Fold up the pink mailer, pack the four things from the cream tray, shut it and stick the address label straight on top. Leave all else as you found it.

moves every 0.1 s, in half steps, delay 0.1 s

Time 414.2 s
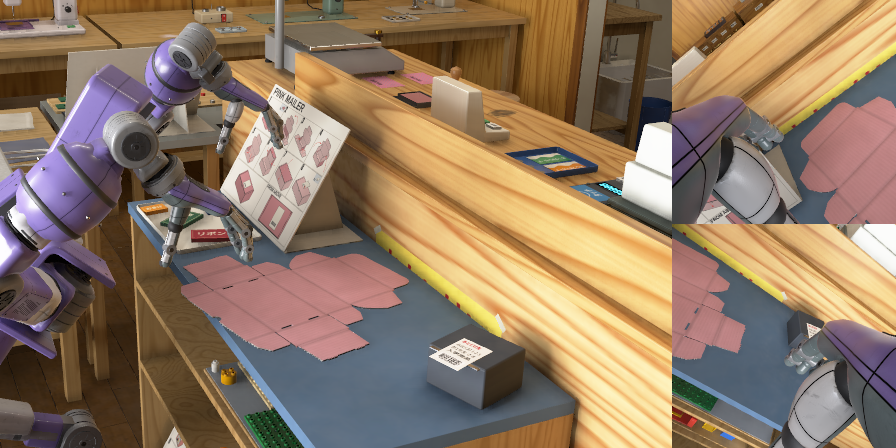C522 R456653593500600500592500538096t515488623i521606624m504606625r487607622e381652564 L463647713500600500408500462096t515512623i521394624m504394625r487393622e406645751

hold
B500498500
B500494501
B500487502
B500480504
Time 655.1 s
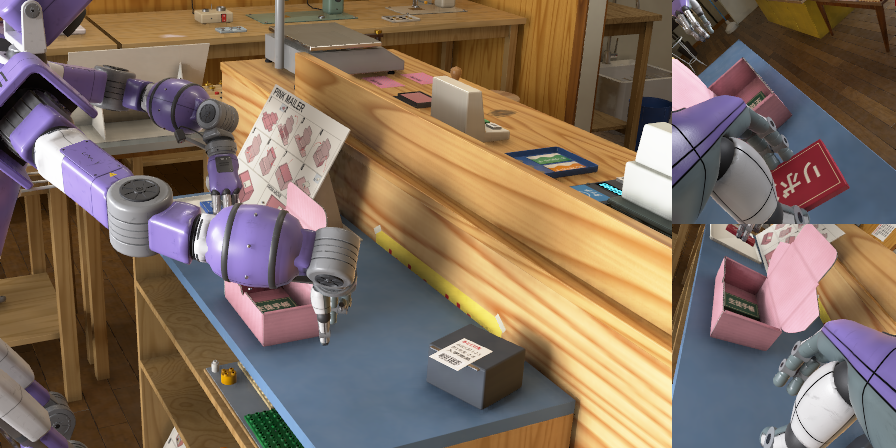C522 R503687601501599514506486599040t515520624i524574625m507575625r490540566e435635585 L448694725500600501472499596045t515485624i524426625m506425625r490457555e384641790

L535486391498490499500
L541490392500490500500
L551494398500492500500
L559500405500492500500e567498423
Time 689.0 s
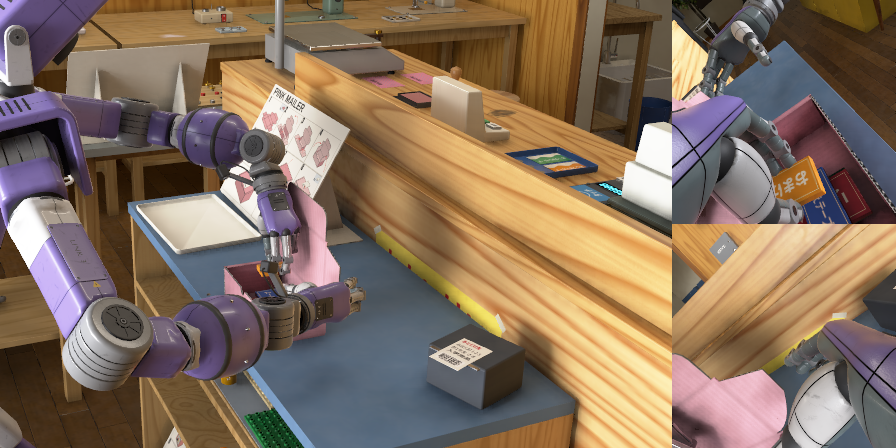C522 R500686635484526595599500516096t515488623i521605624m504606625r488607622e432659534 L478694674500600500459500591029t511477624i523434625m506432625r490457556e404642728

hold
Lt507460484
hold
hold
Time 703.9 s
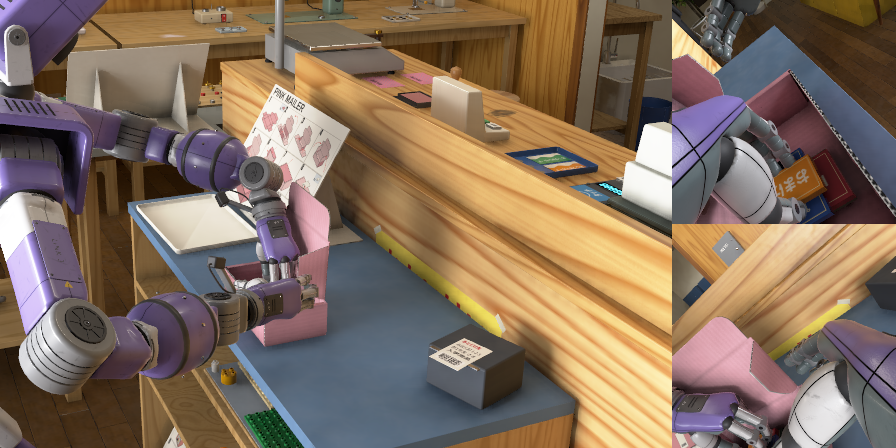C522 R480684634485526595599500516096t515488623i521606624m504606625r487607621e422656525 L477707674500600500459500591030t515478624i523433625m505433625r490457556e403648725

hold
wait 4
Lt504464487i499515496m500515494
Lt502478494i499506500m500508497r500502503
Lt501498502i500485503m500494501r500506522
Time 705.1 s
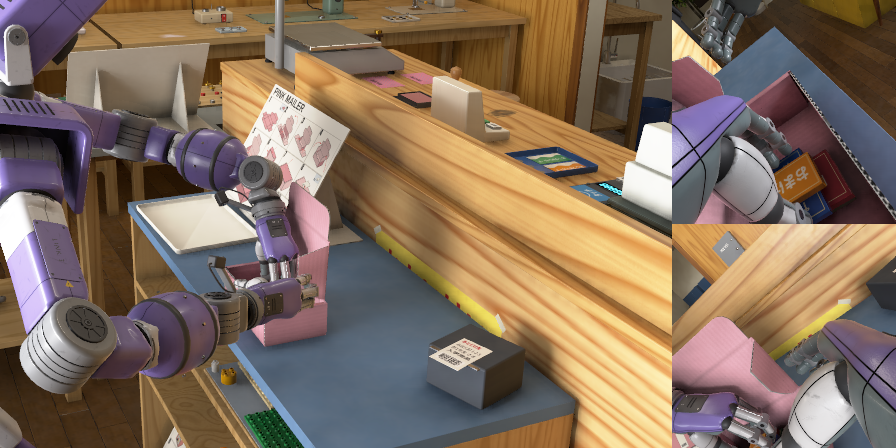C522 R480684634485526595599500516096t515488623i521606624m504606625r487607621e422656525 L477707674500600500459500591079t515499626i523403627m505407627r487431619e403648725

Lt501509497m499492498r501481499
Lt500503499r500489498
L500500500
hold
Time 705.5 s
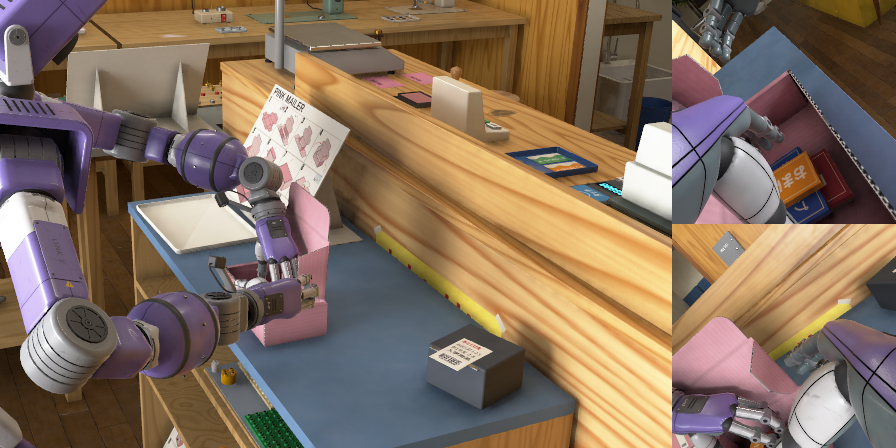C522 R480684634485526595599500516096t515488623i521606624m504606625r487607621e422656525 L477707674500600500459500591096t515513623i521396625m504394625r488396622e403648725

hold
hold
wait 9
R503500495492494493500t500510501i500492501m500495500r500495500 L499456502
R505498491485488487500t500515501i500486501m500489500r500489500 L494414506500498500500
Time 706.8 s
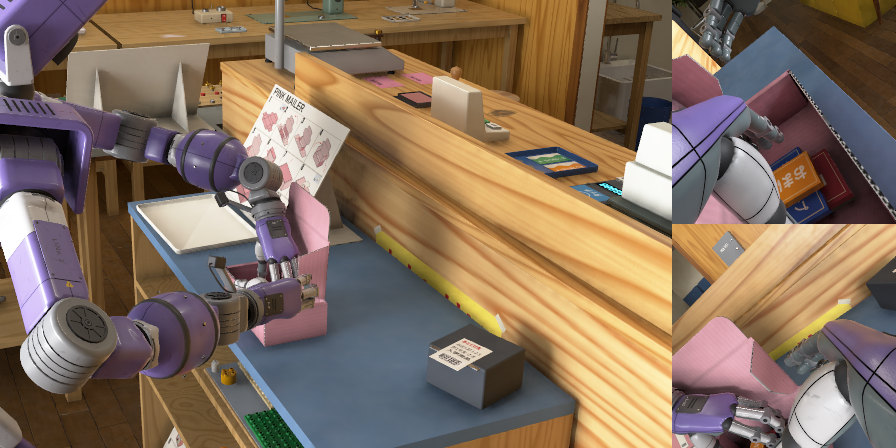C522 R480684634484528595598499517096t515490623i521604625m504605625r487606621e422655525 L477705674500600500459500591096t515513623i521396625m504394625r487393621e403647726

R508498491482486483500t500516501i500486500m500487500r500488500 L476402525498490499500e469452549
R504500493481486485500t500514500i500488500m500487500r500488500 L451432545497482498500e439464566
R504498493481486485500t500514500i500488500m500488500r500487500 L432462567493476496500e409480574
R504496493481486485500t500514500i500487500m500488500r500488500 L422486575491472495500
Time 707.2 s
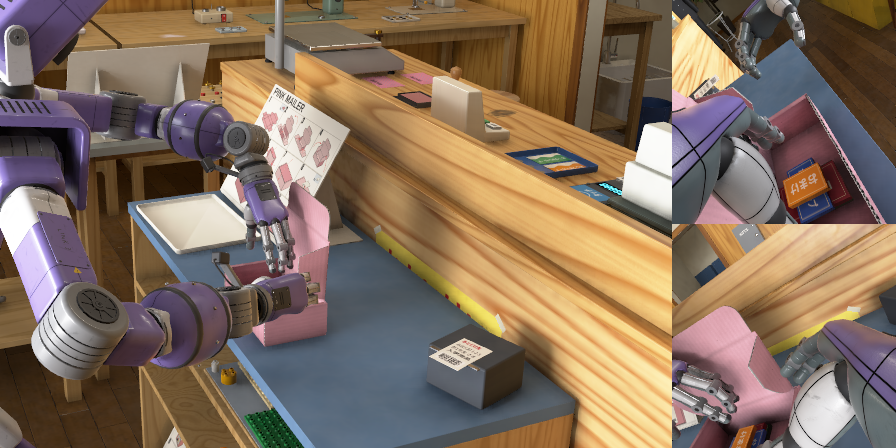C522 R481684632478542588596491528063t515510624i521585625m504589625r487589621e427647524 L469689683503600498449503586096t515513623i521396625m504394625r487393621e392640738

R506498494482486483500t500513500i500488500m500488500r500488500 L418498578490470497500
R506498494480486482500t500510500i500488500m500488500r500488500 L419500576491470499500
R503500495479486484500t500509500i500488500m500488500r500488500 L436498563487470502500
R502498497481486485500t500508500i500488500m500488500r500488500 L457496547484470504500
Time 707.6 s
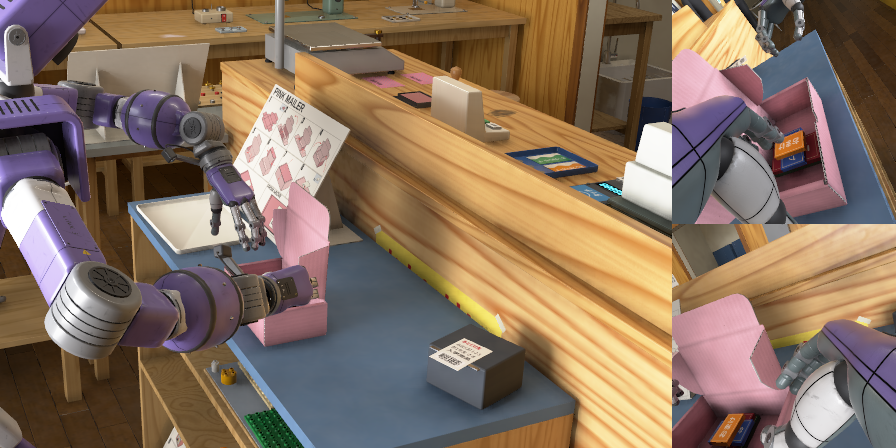C522 R482684630476557579591484539033t515523624i521570625m504573625r487574622e432640524 L453688697505600492432510573096t515513623i521396625m504394625r487393621e368639749

R503500499481486485500t500508500i500495500m500488500r500489500 L474496533480468507500
R501500503481486485500t500502500i500496500m500495500r500495500e520470505 L482496527477468508500
R499498506482486483500t500503500m500496500r500496500 L485496522476468509500
R496498507482486483500t500502499i500497499m500499499 L488494521478470510500
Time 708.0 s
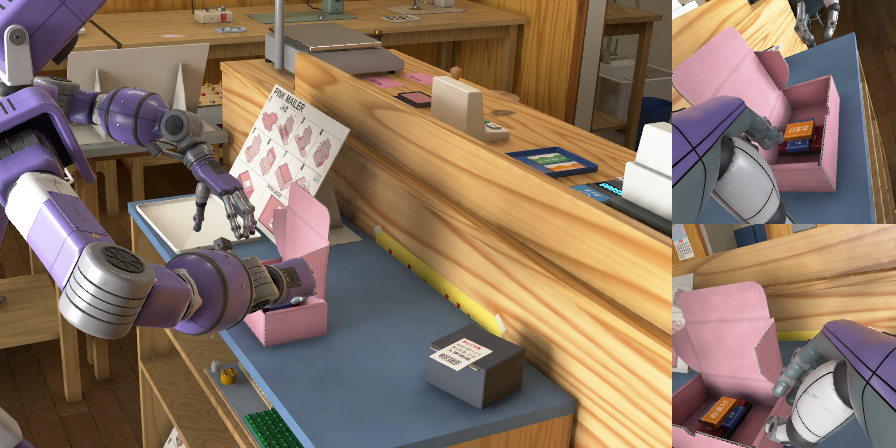C522 R482685630476569568584480550019t515529624i521563625m504564625r487564622e436635525 L449687703504597478417515553096t515513623i521396625m504394625r487393621e358638751

R494500510479486484500t501515495i500491497m500495498 L490496517478470510500e472490505
R495500513481486485500t500501500i501500500m500500501 L493496517477470508500e473492503
R494500518481486485500t501508498i500496499m500498500 L494496515476472509500e476492502
R493500519482486483500t499494503i500505502m500501501 L494496515476472509500
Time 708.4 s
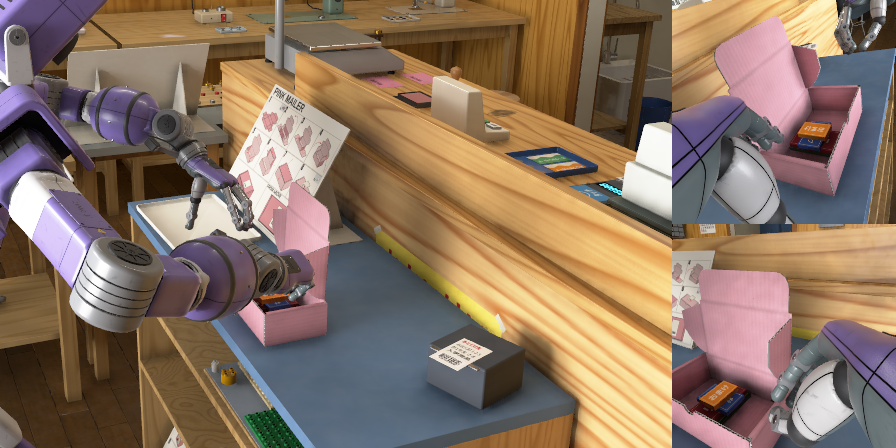C522 R481685632478580556576478561009t515536623i521559624m504561625r487563622e438635527 L447686706503593463406516532096t515513623i521396625m504394625r487393621e352636751

R491500520480486482500i500503501 L497496512476470509500
R489500524480486482500 L496496511476470509500
R490500526481486485500 L498496511475472507500
R489500528481486485500 L499496513475470507500
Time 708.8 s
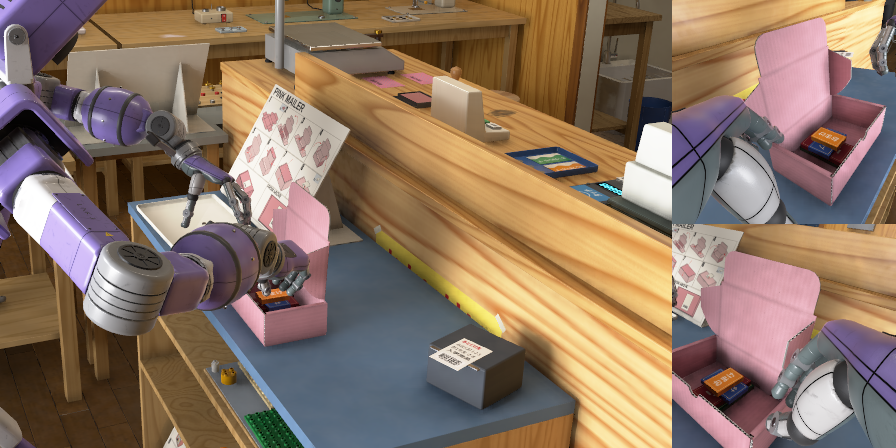C522 R479686637484589542567478571014t515532625i521562625m504561625r487563622e442638531 L446685708507585448401514509096t515513623i521396625m504394625r487393621e348636752

R489500528481486485500 L500498512475472507500
R486500529482486483500 L501498510474472506500
R487500531482486483500 L506500510473472503500
R487502531482486483500 L508500509475472504500
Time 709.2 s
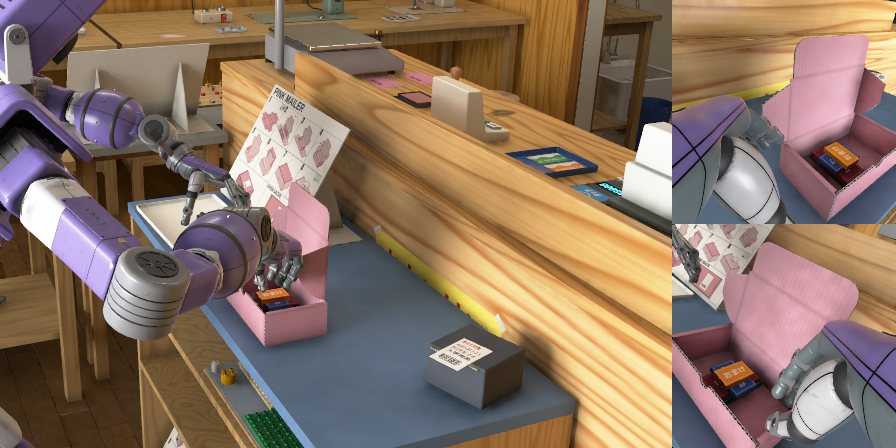C522 R477686642491595529557481580014t515532625i521562625m504561625r487563622e446643537 L447684709516575435401509486096t515513623i521396625m504394625r487393621e344636751

R488502537479486484500 L510502510474472501500
R487504543479486484500 L512502507472472500500
R488504553481486485500 L517504507472472496500
R488508565484488484500e537524577 L523504504473474494500
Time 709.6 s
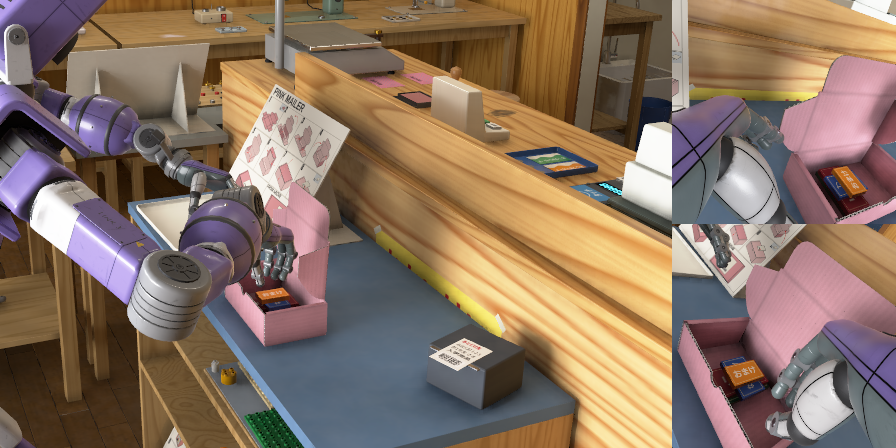C522 R475687650500599515546487588014t515532625i521562625m504561625r487563622e453648548 L450684711530561427406504466096t515513623i521396625m504394625r487393621e343637751

R491510576490492490500 L529508503473474491500
R497514577496496495500 L534508501472476489500
R500526576498498499500 L535510499473474487500
R501540567 L537510500474474485500
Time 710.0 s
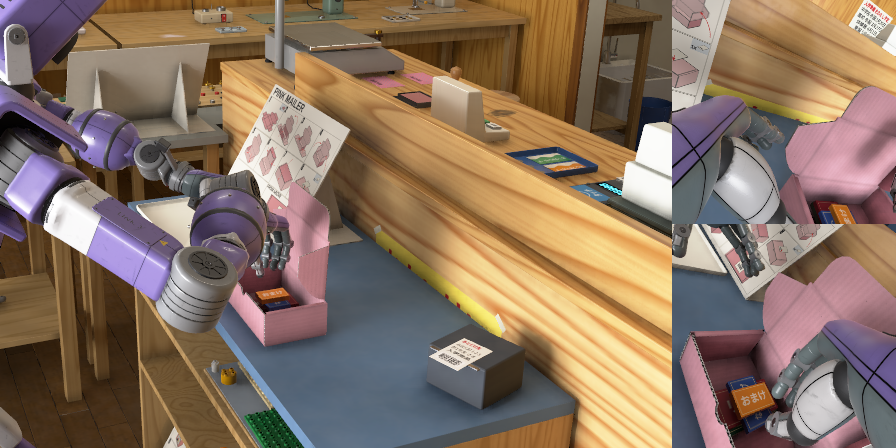C522 R474690666504599510542490590014t515532625i521562625m504561625r487563622e458654564 L458685711547544423414502449096t515513623i521396625m504394625r487393621e345643750

R500558544 L537508500474474485500
R501568519 L532510500475478488500e511560476
R501560503 L523504500484486491500
R498542499 L510504499493494496500
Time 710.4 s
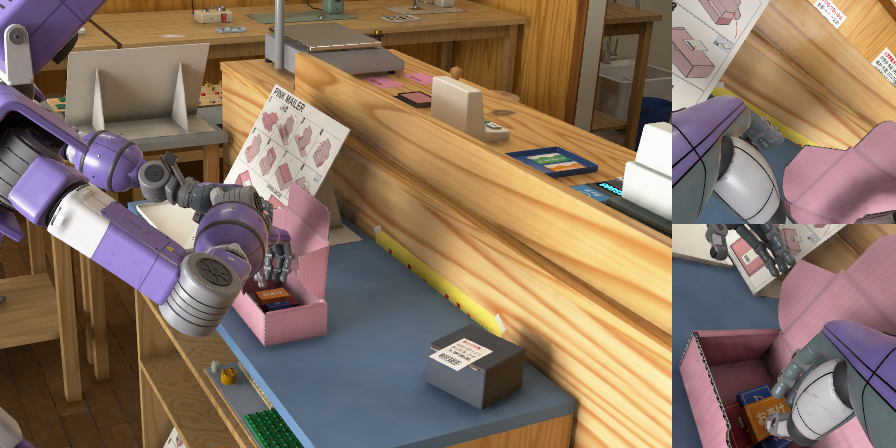C522 R474703672504599509542490590015t515532625i521562625m504561625r487563622e456660570 L465686711561527425423500437096t515513623i521396625m504394625r487393621e347654745

R500526500
R500526500
R501524498
Rt501500500m500501501
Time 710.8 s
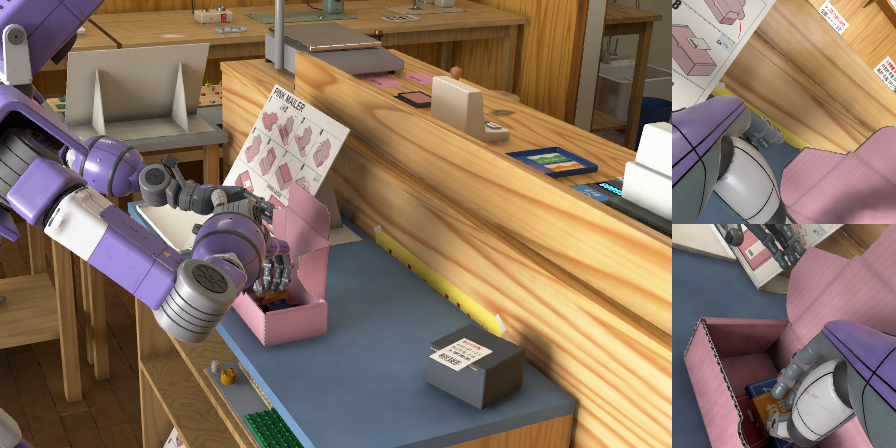C522 R474704672505599510542489590015t514532625i521562625m504561625r487563622e456661570 L465685711562526426423500436096t515513623i521396625m504394625r487393621e347654745

Rm500501501
Rt501500500
Rm500502501
hold
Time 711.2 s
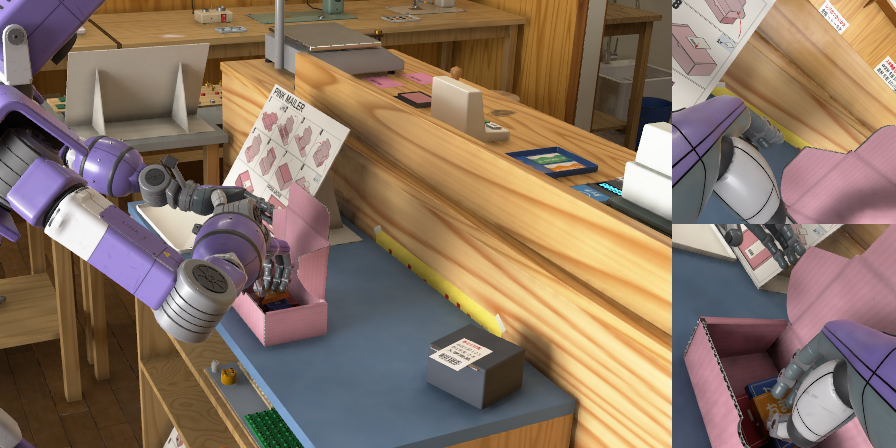C522 R474705672505599510542489590015t514532624i521562625m504561625r487563622e456661570 L465685711562526426423500436096t515513623i521396625m504394625r487393621e347654745

hold
Rt502500500 L504502505
Rm500502501
hold
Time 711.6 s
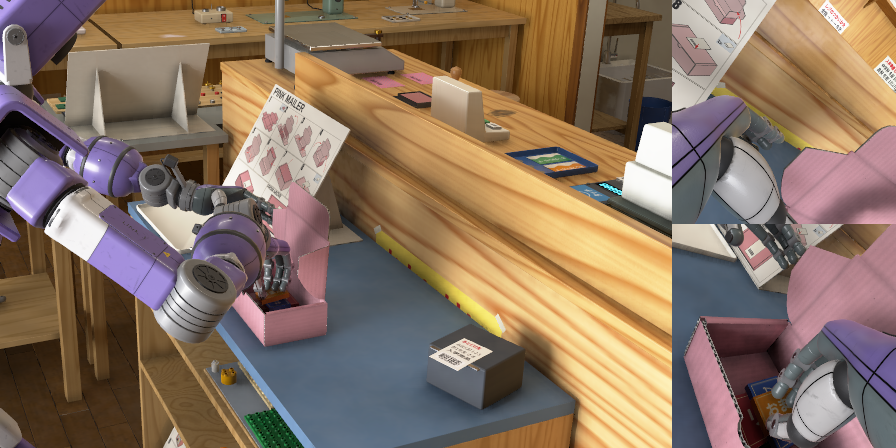C522 R474705672505599510542489590015t515532624i521562625m504561625r487563622e456661570 L465686711562526426423500436096t515513623i521396625m504394625r487393621e347655745

L502500501
Rt501503500i500498500m500500501
Rt501508498i500495498m500498499
Rt502514496i499492497m500496499
Rt502513496
